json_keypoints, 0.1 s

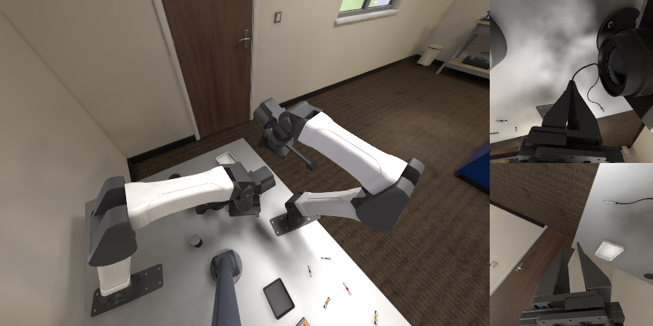R 248 -311 189, 49 -21 -84, -47 75 -46, 20. L 146 -77 70, 9 -11 -99, 95 -30 12, 2. Camera -89 -28 640, 59 -23 -77, -36 -93 0
{"right": {"points": [188.9, -285.7, 290.0, 257.5, -325.4, 197.8, 238.7, -295.6, 179.5]}, "left": {"points": [136.1, -63.7, 189.2, 156.9, -80.2, 71.7, 135.9, -73.5, 69.1]}}

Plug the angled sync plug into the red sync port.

{"right": {"points": [189.0, -285.8, 290.0, 257.5, -325.5, 197.7, 238.7, -295.7, 179.5]}, "left": {"points": [128.4, -60.6, 209.9, 142.4, -85.4, 92.9, 124.3, -77.0, 90.7]}}
